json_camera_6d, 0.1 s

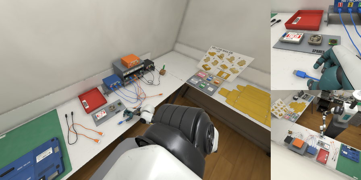R -80 227 734, -53 78 35, -55 -62 56, 16, tips 15 25 124, 15 69 125, 6 43 74, -10 40 66, -22 39 59. Base. Head -50 48. Camera 748, 0 -67 -75
{"arm": {"position": [-0.080, 0.227, 0.734], "rotation": [-0.652, -0.104, -0.751, -0.546, -0.622, 0.561], "gripper": 0.016, "thumb": [0.015, 0.025, 0.124], "index": [0.015, 0.069, 0.125], "middle": [0.006, 0.043, 0.074], "ring": [-0.010, 0.040, 0.066], "little": [-0.022, 0.039, 0.059]}, "base": [0.000, 0.000, 0.000], "head": [-0.871, 0.838]}

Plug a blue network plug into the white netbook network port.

{"arm": {"position": [-0.083, 0.230, 0.734], "rotation": [-0.651, -0.104, -0.751, -0.545, -0.624, 0.559], "gripper": 0.016, "thumb": [0.015, 0.025, 0.124], "index": [0.015, 0.069, 0.125], "middle": [0.006, 0.043, 0.074], "ring": [-0.010, 0.040, 0.066], "little": [-0.021, 0.039, 0.059]}, "base": [0.000, 0.000, 0.000], "head": [-0.868, 0.839]}
